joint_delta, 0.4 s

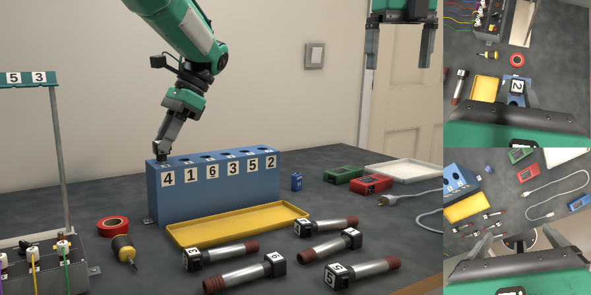R joints 102 27 -91 97 -79 93 -110, 578 -72 328, 0 0 -100, 0 -100 0, 110. L joints 97 32 -119 68 84 -91 -42, 707 380 168, -11 50 -86, 98 20 0, 29. Torso joints 686. Camera -44 450 344, 94 -25 -24, -26 -97 -1

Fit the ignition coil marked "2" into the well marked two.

R501500500500501501500500 L572509507519529441477471
